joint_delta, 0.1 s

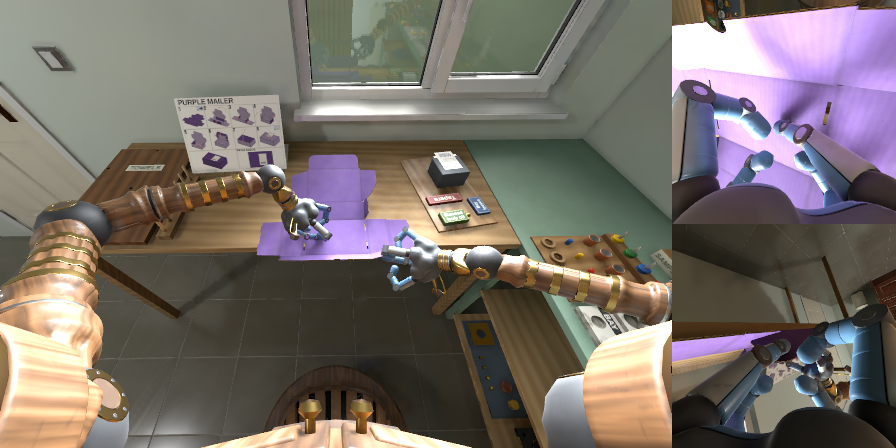R joints 82 79 -128 130 62 -17 -33, 517 -165 861, 40 70 -59, -10 68 73, 15, tips 0 0 179, 34 0 132, 0 34 132, -34 0 132. L joints 46 74 -104 103 90 -62 13, 612 59 835, -9 -44 -89, -77 61 -22, 7, tips 0 -8 174, 34 0 132, 0 -34 133, -34 0 132. Torso joints 325. Base. Head 0 52. Camera 107 -2 1563, 62 0 -79, 0 -100 0

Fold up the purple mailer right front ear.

R420568525470671514391499t500500500i500500500m500500501r500500500 L495496493492499497500535t500536515i500500501m501500499r500500500 T498 B500500500 E499500
